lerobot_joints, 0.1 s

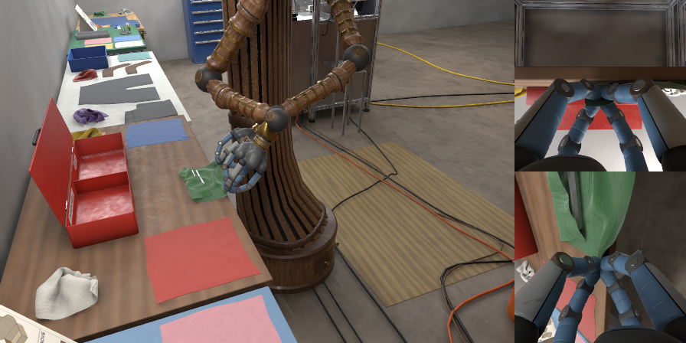R joints -12 -41 40 122 -13 -101 -28, 84 -624 883, -41 -48 -77, 89 -5 -45, 2, tips 0 -11 177, 11 1 177, 0 10 175, -10 -1 175. L joints -36 47 -106 78 58 -12 -56, -46 -484 880, -55 -65 -53, 78 -17 -60, 6, tips 0 14 175, 11 2 174, -2 -12 174, -11 -1 173. Torso joints 532. Base. Camera 715 -1546 1599, -42 75 -51, 88 47 -3
{"right_j1.pos": -12.0, "right_j2.pos": -41.3, "right_j3.pos": 39.7, "right_j4.pos": 122.3, "right_j5.pos": -12.6, "right_j6.pos": -101.2, "right_j7.pos": -28.3, "right_grip.pos": 1, "right_thumb_x.pos": 0.0, "right_thumb_y.pos": -11.0, "right_thumb_z.pos": 176.8, "right_index_x.pos": 11.3, "right_index_y.pos": 0.9, "right_index_z.pos": 177.0, "right_middle_x.pos": 0.2, "right_middle_y.pos": 10.4, "right_middle_z.pos": 175.3, "right_ring_x.pos": -9.9, "right_ring_y.pos": -0.6, "right_ring_z.pos": 175.4, "left_j1.pos": -36.1, "left_j2.pos": 47.1, "left_j3.pos": -105.8, "left_j4.pos": 78.0, "left_j5.pos": 57.9, "left_j6.pos": -12.4, "left_j7.pos": -55.9, "left_grip.pos": 3, "left_thumb_x.pos": 0.0, "left_thumb_y.pos": 13.7, "left_thumb_z.pos": 174.9, "left_index_x.pos": 10.9, "left_index_y.pos": 1.7, "left_index_z.pos": 173.7, "left_middle_x.pos": -1.6, "left_middle_y.pos": -11.6, "left_middle_z.pos": 173.7, "left_ring_x.pos": -11.3, "left_ring_y.pos": -0.5, "left_ring_z.pos": 173.3, "t1.pos": 531.6, "forward.pos": 0.0, "left.pos": 0.0, "turn_left.pos": 0.0}

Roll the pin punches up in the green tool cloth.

{"right_j1.pos": -10.5, "right_j2.pos": -42.9, "right_j3.pos": 42.7, "right_j4.pos": 125.0, "right_j5.pos": -6.4, "right_j6.pos": -99.4, "right_j7.pos": -32.1, "right_grip.pos": 0, "right_thumb_x.pos": 0.0, "right_thumb_y.pos": -2.4, "right_thumb_z.pos": 171.8, "right_index_x.pos": -3.3, "right_index_y.pos": 0.2, "right_index_z.pos": 168.0, "right_middle_x.pos": 0.2, "right_middle_y.pos": -1.1, "right_middle_z.pos": 168.2, "right_ring_x.pos": 0.7, "right_ring_y.pos": 0.2, "right_ring_z.pos": 168.7, "left_j1.pos": -35.2, "left_j2.pos": 45.0, "left_j3.pos": -102.2, "left_j4.pos": 80.7, "left_j5.pos": 53.2, "left_j6.pos": -17.4, "left_j7.pos": -53.8, "left_grip.pos": 0, "left_thumb_x.pos": 0.0, "left_thumb_y.pos": 7.2, "left_thumb_z.pos": 171.7, "left_index_x.pos": 1.2, "left_index_y.pos": -0.4, "left_index_z.pos": 168.1, "left_middle_x.pos": -0.4, "left_middle_y.pos": -1.9, "left_middle_z.pos": 168.1, "left_ring_x.pos": -2.3, "left_ring_y.pos": 0.4, "left_ring_z.pos": 167.9, "t1.pos": 531.7, "forward.pos": 0.0, "left.pos": 0.1, "turn_left.pos": 0.0}
